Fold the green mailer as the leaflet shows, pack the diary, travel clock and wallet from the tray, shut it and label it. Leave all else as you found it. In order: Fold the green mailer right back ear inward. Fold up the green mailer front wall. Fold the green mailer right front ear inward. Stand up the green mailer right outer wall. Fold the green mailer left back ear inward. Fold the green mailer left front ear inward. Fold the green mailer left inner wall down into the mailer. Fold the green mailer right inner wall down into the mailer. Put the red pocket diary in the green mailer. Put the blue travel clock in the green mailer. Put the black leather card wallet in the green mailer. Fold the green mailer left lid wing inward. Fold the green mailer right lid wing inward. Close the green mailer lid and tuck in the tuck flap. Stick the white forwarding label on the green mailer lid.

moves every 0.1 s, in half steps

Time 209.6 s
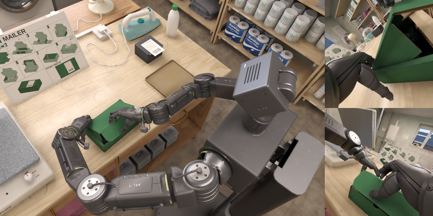C556 R471736384451585481420465550044t513511605i518567605m503567605r489558600l477570591e566722432 L436761391506598521476522405080t513511603i512410603m502410605r490410602l476413586e466698303

R495522524499492504500t500502500i500499500m500499500r499518504l500497500 Li511506502
R490532531503490506500t500503500r500510503 Li511508503
R483538536505492509500t500508499i500496500m500498500r499509503 Li511510504
R480536534510496517500t501514498i500492499m500496500r499512504 Li511512504
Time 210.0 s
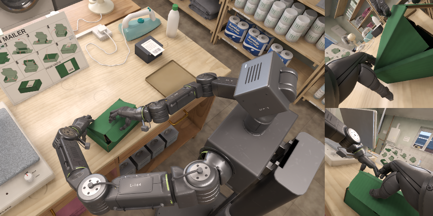C556 R469740388449584481420461546039t513514604i518565606m503566605r490563602l477567591e569723433 L437761391506598521475521406080t513511603i520414605m503410605r490410602l476413586e466698304

R481526526513498526500t501517497i500491499m500495499r500503501 Li506510503
R490514515515498526500t499499500i500501500m500499500r500501500 Li504509502
Rt497494501e512512500
Rt496492501m500502501r500501500
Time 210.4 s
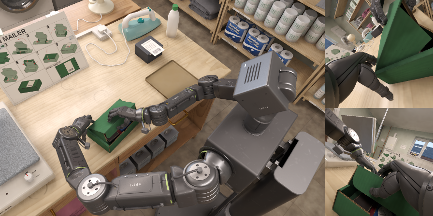C556 R467742390440578486424450542037t514514605i518563605m503564605r489565602l477567591e572727433 L438761391506598521474522406080t513511603i522419606m503410605r490410602l476413586e466698303

Rt496496500 Li500506501
R499500504
Li499504500
R503500504501500504500t498502500i500499500m500499500r500497500l500496500 Li499503500
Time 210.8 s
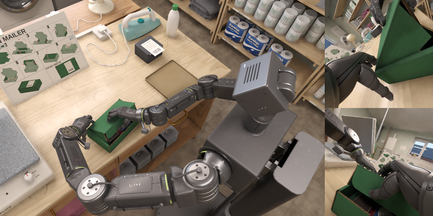C556 R467742390439578486425449542041t514511604i518564605m503564606r490565602l477567591e572727433 L438761391506598520474521406080t513511603i521422606m503410605r490410602l476413586e466698303

R511508506505494511500t499509499i500496499m500498499r500494500l500493500 Li499502500
R517518506506488515500t499510499 Li500503501
R523526507508484517500t499509499m500498499r500498499 Li499503501
R524528503506484513500i500498500r500497499
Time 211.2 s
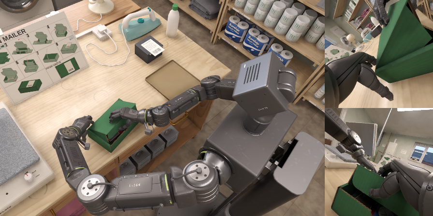C556 R469745391434574484426442535037t514513604i518562605m503564605r490563602l476560591e576728434 L438761391506598520473521406080t513511603i520423607m503410605r490410602l476413586e466698303

R522530501m500497500 Li499500500
R517526496i500497500r500498500l500499500 Li498498499
R512518498m500496500 Li498497499
Rt498507499 Li499491498
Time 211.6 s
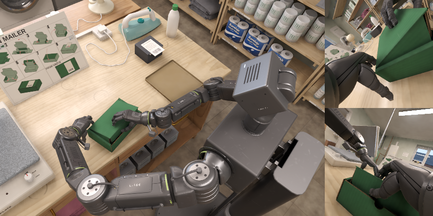C556 R471748390433573483427440532036t514514604i518561605m503564606r490564603l476560591e580731434 L437761390506598520473521406080t513511603i517421606m503410605r490410602l476413586e466698303

Rr500498499l500498500 Li500490498
Rt499508499 Li500491498
Rt499506500i500499500r500499500l501500500
Rt499504500i499500500m500497499
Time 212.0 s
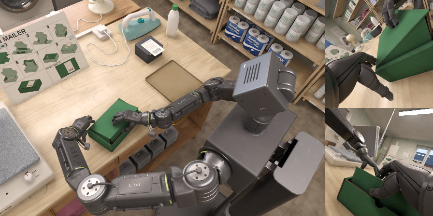C556 R472749390433573483426440532036t514514605i518561605m503565606r490565602l477560591e580731434 L437761391506598520473521406080t513511603i517411604m503410605r490410602l476413586e466698303

R508500503499500496500t499502500i500499500m500498500l500499500
R518500504497498494500t500500499i501500500m500501500r500500499l499500500
R524500505497496492500t500499500i500501500r500501500l499501500
R529500506495494489500t499499500i500502500m500502500r500501500l500502500e511480528
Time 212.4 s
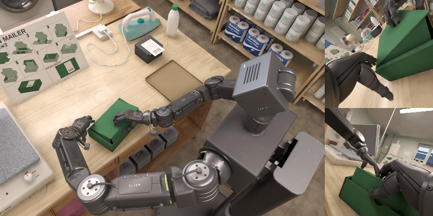C556 R474749390436575481424443532039t514513604i518562605m503567606r490567602l476561591e581730435 L437761391506598520473521406080t513511603i517411604m503410605r490410602l476413586e466698303

R529502506495494489500t499498500i500502500m500502500r500502500l500502500e511478528
R530504504496494487500t500496500i500504500m500503500r500503500l500504500
R528508500494496485500t499496500i500508500m500504499r500505500l499511500
R525514495492498483500i500506500
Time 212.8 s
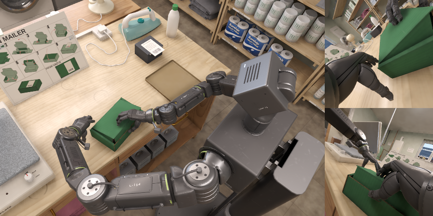C556 R478750391442578477419449531049t514509605i518568605m503573606r490573602l476570592e583727439 L437761391506598520473521406080t513511603i517411604m503410605r490410602l476413586e466698303

R521520493492500481500r500502499l501505500
R517524492492500481500l501501500
R513524494m500497499r499498500
R511522495497500492500m501496499r499497500
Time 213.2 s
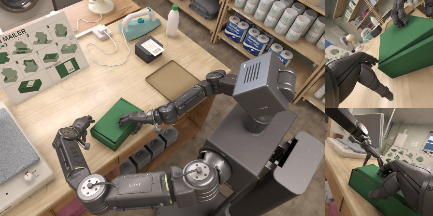C556 R481753389449582475415458532051t513508605i518570605m503573605r490576602l477573592e582726440 L437761391506598520473521406080t513511603i517411604m503410605r490410602l476413586e466698303

R506518497r499496500
R504510499498500498500m500497500r500495500
Rm500499501r500494500
Rr500493500
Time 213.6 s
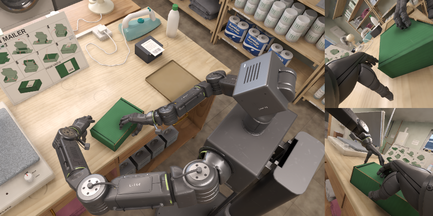C556 R481755389450583474415459533050t513508605i518570605m504570605r489574602l477573592e583727440 L437761391506598520473521406080t513511603i517411604m503410605r490410602l476413586e466698303

hold
Rr500494500
R504492501t500504500i500496500m500496500l500496500 L504492499500496500500t500496501i500507501m500505500r500504500l500503501
R506470499t500509500i500490500m500490500r500490500l500490500 L507474489500484500500t500491501i500513501m500510500r500509500l501507504
R512446502t500512500i500488500m500488500r500488500l500488500e493470521 L513452477498474500500t500489501i500508501m500513500r500511500l501507504
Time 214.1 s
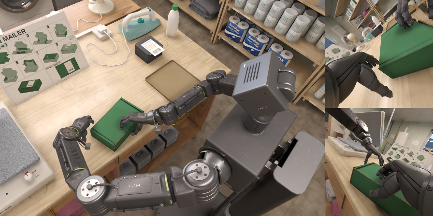C556 R481753389450583474415459533038t513513605i518564605m504564606r489566602l477566592e583726440 L438760390505598520477521405073t513505604i517420605m503417605r490417602l477417588e466697302

R523428513t500502500i500499500m500499500r500493500l500494500 L523438463498470502500t500494500i500505500m500506500r500509500
R535426529t500513498i499494499m500497499r500494500l500496500 L531434450494474501500t500495500i500503500m500505500r500504500l500502501
R550430553t499501500i500497500m500497500r500498500 L541436435490484503500t500493500i500505500m500502500r500503500l500502501e506434424
R561436572t500503500r500497500 L546438421484494502500t500498500i500501500m500501500r500499500e512438425
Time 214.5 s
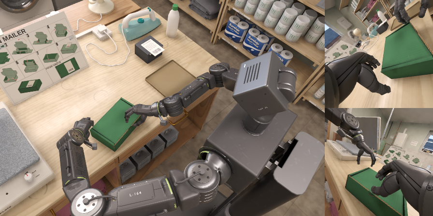C556 R486742394450583474415459533025t513521604i518558605m504559605r489559602l477560592e585720446 L442750382501599517490517402059t513497604i517425605m503424605r490423602l477421590e466688290

R568440583t501509498i500495499m500497499 L552442412480500501500t500499500i501500500m500501500r500501500e521444418
R564446579t500499500i500501500m500499500r500500501 L554442406478504501500i500499500e524454420
R545462554t500499500i500501500r500500501 L555444402476506501500
R526480530t499496501i500502501 L552450412478506501500
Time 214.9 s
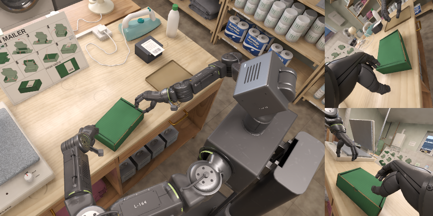C556 R495734405450583474415459533023t513522604i518557605m504557605r489559603l477560592e597711455 L450741367500600506488506401060t513497604i517424605m503424605r490424602l477422591e470679276

Rr500499500 L536466438484504500500
L519480466
hold
hold
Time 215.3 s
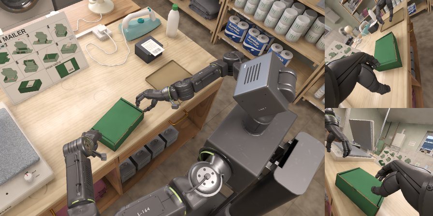C556 R496734406451583474415459533024t513521604i518557605m504557605r489558603l477560592e598710456 L453737361500600501487501401060t513497604i517424605m503424605r490424602l477422591e473678270

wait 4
R502500498
hold
hold
R504498499
hold
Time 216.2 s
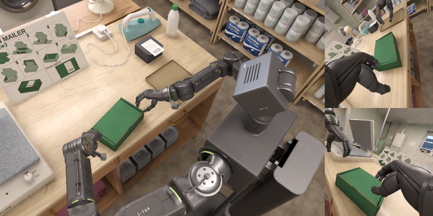C556 R496734406450583474415459533024t513521604i518557605m504557605r489558603l477560592e598710456 L453737361500600500487500401060t513497604i517424605m503424605r490424602l477422591e473678270

hold
hold
R499498506500502502500
R495492526501506508500
R488484563502516516500e527522491
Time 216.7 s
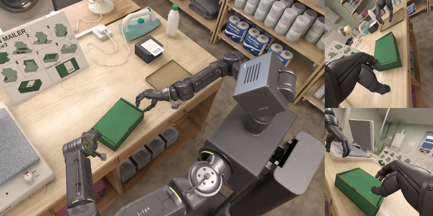C556 R496734407449582474415459533024t513521604i518557605m504557605r489558603l477560592e599711456 L453737360500600500487500401060t513497604i517424605m503424605r490424602l477422591e473678270

R485478613507530525500e548538484
R494478669512544532500e570552477
R516484722522554533500e589558469
R553496761532564530500e604558461
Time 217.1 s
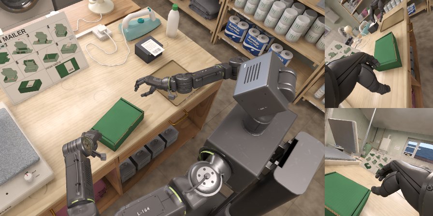C556 R493730429434575489430445546024t513521604i518557605m504557605r489558603l477560592e608717453 L453738360500600500487501401060t513497604i517424605m503424605r490424602l477422591e473678270

R595508782544568522500e613550456 L504498501
R633520779551568511500e615538454
R658524756553562499500e609526456
R662522717550554490500e594514460
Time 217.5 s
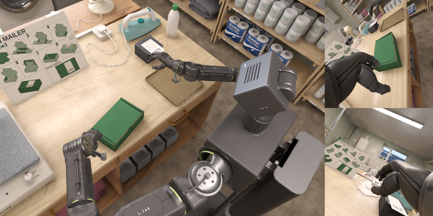C556 R509732474431566530453428551024t512521604i518557605m504557605r489558603l477560592e626723447 L453737361500600500487500401060t513497604i517424605m503424605r490424602l477422591e473678270

R646516668542544485500e575506467
R610508615532532486500e549502476
R566504565
hold
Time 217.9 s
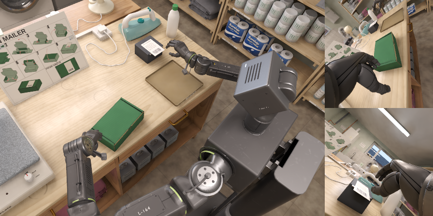C556 R529734497444562555457422545024t512521604i518557605m504557605r489558603l477560592e637723442 L453737361500600500487500401060t513497604i517424605m503424605r490424602l477422591e473678270

R511500509504504499500
hold
hold
hold
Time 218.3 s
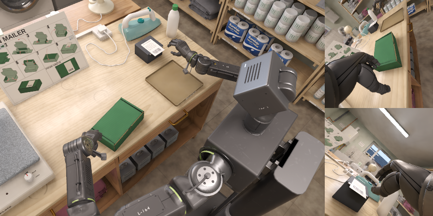C556 R530734498445562557457421544024t512521604i518557605m504557605r489558603l477560592e637724442 L453737361500600500487500401060t513497604i517424605m503424605r490424602l477422591e473678270

R495518507
R486540514
R479558521
R477564523
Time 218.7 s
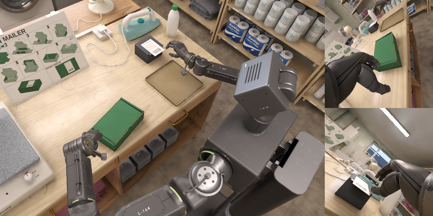C556 R528740501445562557457421544024t512521604i518557605m504557605r489558603l477560592e634727440 L453737361500600500487500401060t513497604i517424605m503424605r490424602l477422591e473678270

R477564525
R479562523e447544473
R484546516e460532481
Re475518489
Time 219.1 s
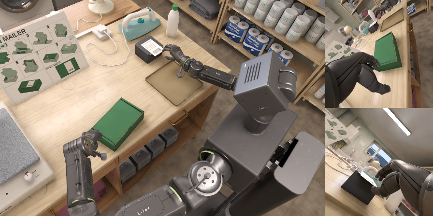C556 R524749504445562556457421544024t512521604i518557605m504557605r489558603l477560592e626734436 L453737361500600500487500401060t513497604i517424605m503424605r490424602l477422591e473678270

hold
hold
hold
R489508511t500502500i500498500m500498500r500498500l500498500
R475518521t500504499i500497499
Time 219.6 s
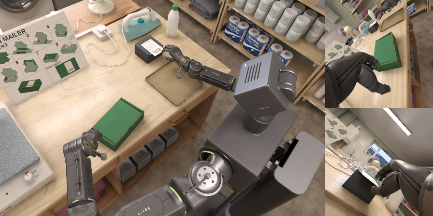C556 R524750505445562557457421544023t512522604i518557605m504557605r489558603l477560592e625735435 L453737361500600500487500401060t513497604i517424605m503424605r490424602l477422591e473678270

R466520530t500501500i500499500
R466516532
R468508530
R472504527e449502504
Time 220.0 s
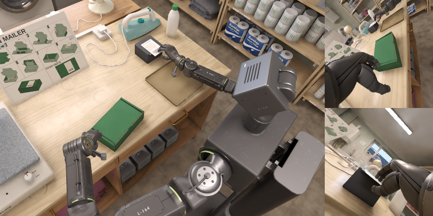C556 R518753510445562557457421544020t512523604i518556605m504555605r489556603l477558592e615737435 L453738361500600500487500401060t513497604i517424605m503424605r490424602l477422591e473678270

R481500520e463500503
Re479498503
hold
Rt500502500i500497500m500497500r500496500l500497500
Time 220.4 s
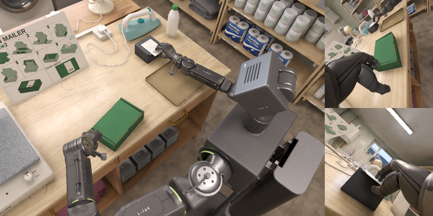C556 R516753513445562557457421544021t512523604i518556605m504555605r489556603l477558592e611737435 L453737361500600500487500401060t513497604i517424605m503424605r490424602l477422591e473678270

Rt500504500i500495500m500495500r500494500l500495500
Rt500504500i500494500m500495500r500494500l500495500
Rt500504500i500494500m500495500r500494499l500495500
Rt500504500i500494499m500500499r500494499l500495500
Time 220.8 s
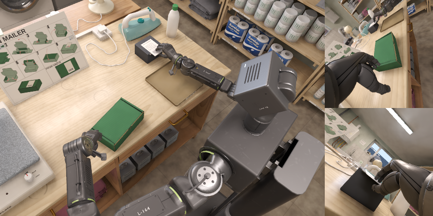C556 R516753513445562557457421544012t513527604i518551606m504552606r489549602l477553592e611737435 L453737361500600500487500401060t513497604i517424605m503424605r490424602l477422591e473678270

Rt500504500i500499499r500494500l500495500
Rt500504500r500499500l500495500
R502502498t500504500i500501500l500495500
Rt500504500r500500499l500496500
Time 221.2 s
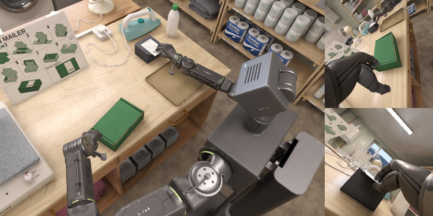C556 R516753512445562557457421544008t513531604i518550605m504552605r489548603l477546592e611737435 L453737360500600500487500401060t513497604i517424605m503424605r490424602l477422591e473678270

Rt500504500
Rt500502499i500498499r501498499l500503500
Rt501506497i500495498m500499499r501497499
Rt501507497i500494498
